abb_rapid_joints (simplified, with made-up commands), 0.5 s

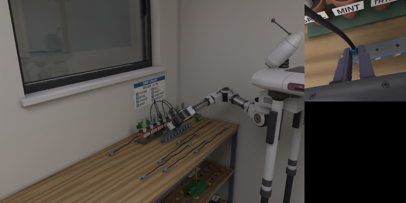R joints 22 100 -103 107 50 -67 87, 811 273 936, 68 14 -72, 21 -98 1, 13. Torso joints 650. Base. Camera -434 1386 1660, 75 -60 -28, -63 -77 -3
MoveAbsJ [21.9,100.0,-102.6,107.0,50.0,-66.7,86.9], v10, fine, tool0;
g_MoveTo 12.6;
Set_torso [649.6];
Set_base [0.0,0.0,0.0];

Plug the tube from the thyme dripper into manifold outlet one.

MoveAbsJ [21.4,99.4,-102.7,105.7,49.7,-66.2,86.2], v20, fine, tool0;
g_MoveTo 0.0;
